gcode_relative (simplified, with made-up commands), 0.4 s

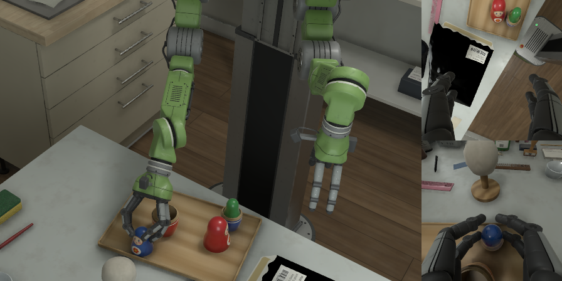R 593 67 66, 68 21 -70, 30 -95 0, 15, tips 18 -17 144, 18 14 143, -18 25 146, -18 -26 146. L 355 391 259, 5 -2 -100, -86 -50 -4, 126, tips 18 74 147, 18 -74 147, -18 -74 147, -18 74 147. Base. Camera 1352 777 1247, -63 -43 -65, -60 80 5

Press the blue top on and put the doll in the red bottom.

T1 G91 G1 X-16.7 Y13.8 Z64.4 A-0.1 B0.0 C2.7 S14.9
